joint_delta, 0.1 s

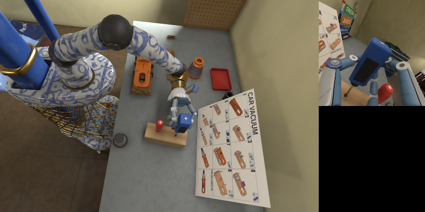R joints 21 48 26 99 76 -102 50, 550 -268 1003, 2 -100 -2, -100 -2 2, 35, tips 0 -36 147, 13 16 142, -13 15 142. Torso joints 470. Base. Camera 434 -481 1582, 6 44 -90, 100 5 8

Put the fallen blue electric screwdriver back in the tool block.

R500500500499500500500485t500527490i490481491m512484490 B500500500
